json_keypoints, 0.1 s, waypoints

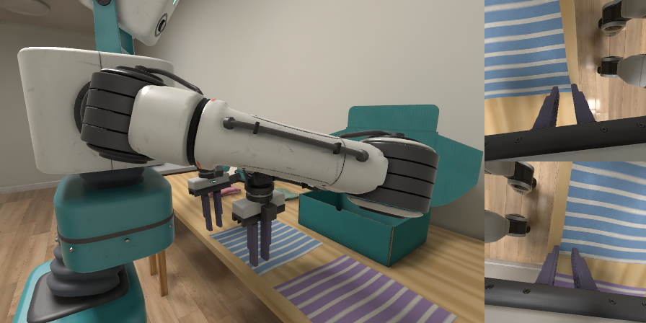R 342 -99 40, 5 5 -100, 100 7 5, 26. L 325 129 41, 6 -5 -100, -99 -9 -6, 26. Base. Camera 3 -558 405, 52 83 -20, 85 -53 0
{"right": {"points": [335.6, -105.6, 159.6, 319.1, -101.0, 38.7, 364.5, -97.9, 41.2]}, "left": {"points": [317.6, 135.1, 160.3, 302.1, 127.0, 39.4, 347.9, 131.3, 42.0]}, "base": [0.0, 0.0, 0.000]}

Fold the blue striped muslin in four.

{"right": {"points": [331.8, -105.6, 145.7, 315.9, -101.6, 24.6, 361.3, -98.8, 27.3]}, "left": {"points": [315.3, 130.3, 146.4, 299.6, 122.8, 25.4, 345.4, 127.2, 28.0]}, "base": [0.3, 0.0, 0.000]}
